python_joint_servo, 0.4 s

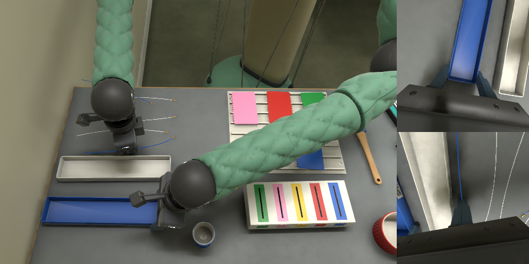R joints 48 4 -57 65 40 -91 85, 859 108 870, 2 1 -100, -61 -79 -2, 0. L joints 42 33 -46 72 62 -66 -30, 937 274 868, 26 -33 -91, -78 -63 0, 60. Torso joints 884. Camera 1029 472 1590, -38 -31 -87, -64 77 1
right.servo_j([0.844, 0.070, -1.003, 1.141, 0.705, -1.596, 1.481])
right.gripper.move(0.000)
left.servo_j([0.738, 0.578, -0.808, 1.254, 1.081, -1.148, -0.523])
left.gripper.move(0.060)
torso.move(0.884)

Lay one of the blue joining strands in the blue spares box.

right.servo_j([0.848, 0.121, -0.992, 1.297, 0.683, -1.603, 1.536])
right.gripper.move(0.002)
left.gripper.move(0.057)
